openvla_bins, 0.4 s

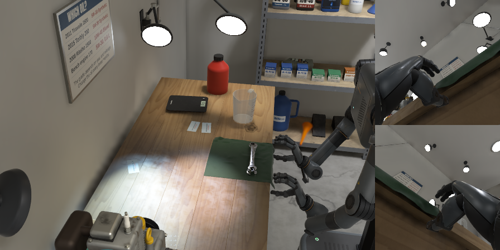R 419 114 1958, -98 -15 16, 4 -85 -53, 68, tips 17 4 123, 27 89 125, 6 89 124, -16 89 121. L 370 251 1744, -98 -13 16, -3 85 53, 68, tips 17 -4 123, 27 -89 125, 6 -89 125, -16 -89 121. Base. Camera 1126, -1 -85 -53

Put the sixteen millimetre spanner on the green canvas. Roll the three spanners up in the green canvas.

128 125 126 128 128 128 163 128 134 128 128 125 128 128 127 128 128 127 128 126 124 125 128 128 128 162 128 122 129 128 130 128 128 130 128 128 130 128 128 128 128
